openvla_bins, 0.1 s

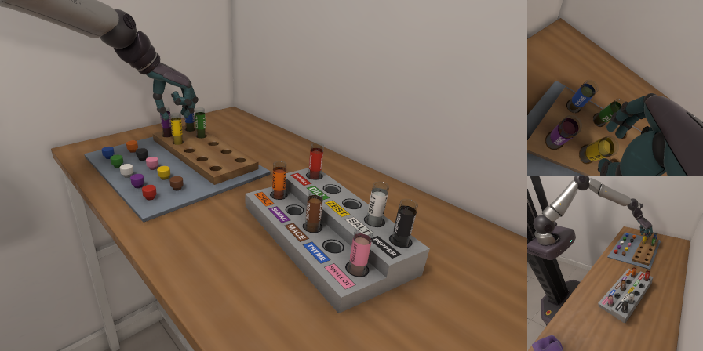R -221 -157 950, -2 88 48, 83 -25 49, 35, tips 15 21 124, 24 72 125, 7 71 125, -10 40 66, -22 39 59. Base. Camera 435, 2 -88 -48

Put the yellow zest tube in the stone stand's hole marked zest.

128 129 129 128 128 128 72 128 129 128 128 127 128 128 127 128 128 128 128 128 128 128 128 128 128
